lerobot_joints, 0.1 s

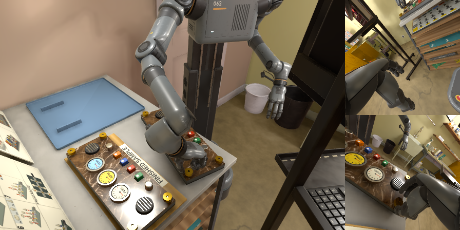R joints 46 42 -32 53 93 -91 -99, 598 -310 945, 1 1 -100, -24 97 0, 35, tips 17 21 124, 26 72 125, 6 72 124, -13 40 67. L joints -52 17 -9 132 32 -46 -37, 252 250 842, 0 0 -100, -87 50 0, 80, tips 17 2 123, 28 -94 124, 6 -95 125, -17 -96 121. Torso joints 798. Base. Camera 1065 -492 1533, -77 20 -60, 24 97 1
{"right_j1.pos": 45.6, "right_j2.pos": 42.2, "right_j3.pos": -32.4, "right_j4.pos": 52.8, "right_j5.pos": 93.3, "right_j6.pos": -90.7, "right_j7.pos": -98.8, "right_grip.pos": 36, "right_thumb_x.pos": 16.9, "right_thumb_y.pos": 21.2, "right_thumb_z.pos": 123.6, "right_index_x.pos": 25.9, "right_index_y.pos": 72.5, "right_index_z.pos": 124.6, "right_middle_x.pos": 5.6, "right_middle_y.pos": 72.1, "right_middle_z.pos": 124.4, "right_ring_x.pos": -13.1, "right_ring_y.pos": 40.0, "right_ring_z.pos": 66.7, "left_j1.pos": -52.2, "left_j2.pos": 17.3, "left_j3.pos": -9.0, "left_j4.pos": 131.8, "left_j5.pos": 32.2, "left_j6.pos": -46.5, "left_j7.pos": -36.9, "left_grip.pos": 83, "left_thumb_x.pos": 16.6, "left_thumb_y.pos": 1.5, "left_thumb_z.pos": 123.4, "left_index_x.pos": 27.9, "left_index_y.pos": -94.4, "left_index_z.pos": 124.5, "left_middle_x.pos": 5.6, "left_middle_y.pos": -95.2, "left_middle_z.pos": 124.6, "left_ring_x.pos": -17.0, "left_ring_y.pos": -95.6, "left_ring_z.pos": 121.1, "t1.pos": 797.5, "forward.pos": 0.0, "left.pos": 0.0, "turn_left.pos": 0.0}

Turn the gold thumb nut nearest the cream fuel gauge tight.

{"right_j1.pos": 46.2, "right_j2.pos": 41.4, "right_j3.pos": -32.7, "right_j4.pos": 50.9, "right_j5.pos": 93.0, "right_j6.pos": -90.5, "right_j7.pos": -99.7, "right_grip.pos": 27, "right_thumb_x.pos": 16.9, "right_thumb_y.pos": 27.7, "right_thumb_z.pos": 123.6, "right_index_x.pos": 25.4, "right_index_y.pos": 66.5, "right_index_z.pos": 124.6, "right_middle_x.pos": 5.6, "right_middle_y.pos": 66.1, "right_middle_z.pos": 124.4, "right_ring_x.pos": -13.1, "right_ring_y.pos": 40.3, "right_ring_z.pos": 66.7, "left_j1.pos": -52.2, "left_j2.pos": 17.3, "left_j3.pos": -9.0, "left_j4.pos": 131.7, "left_j5.pos": 32.2, "left_j6.pos": -46.5, "left_j7.pos": -36.8, "left_grip.pos": 84, "left_thumb_x.pos": 16.2, "left_thumb_y.pos": 1.4, "left_thumb_z.pos": 123.5, "left_index_x.pos": 27.9, "left_index_y.pos": -94.5, "left_index_z.pos": 124.5, "left_middle_x.pos": 5.6, "left_middle_y.pos": -94.5, "left_middle_z.pos": 124.6, "left_ring_x.pos": -16.5, "left_ring_y.pos": -95.5, "left_ring_z.pos": 121.1, "t1.pos": 797.5, "forward.pos": 0.0, "left.pos": 0.0, "turn_left.pos": 0.0}
